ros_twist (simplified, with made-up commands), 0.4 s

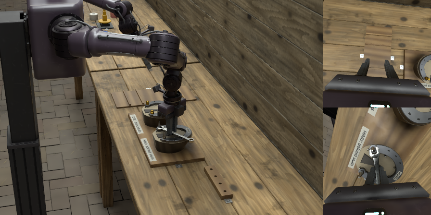R 439 -142 95, 1 0 -100, 84 54 1, 14. L 458 348 169, 43 0 -90, 0 -100 1, 44. Camera -23 -1727 1029, 23 86 -45, 97 -25 2

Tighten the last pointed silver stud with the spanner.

right_twist: {linear: {x: 0.012, y: -0.002, z: -0.002}, angular: {x: 0.00, y: 0.01, z: 0.05}}
right_gripper: {position: 0.000}
left_twist: {linear: {x: -0.001, y: 0.003, z: -0.001}, angular: {x: 0.00, y: 0.00, z: 0.00}}
left_gripper: {position: 0.044}
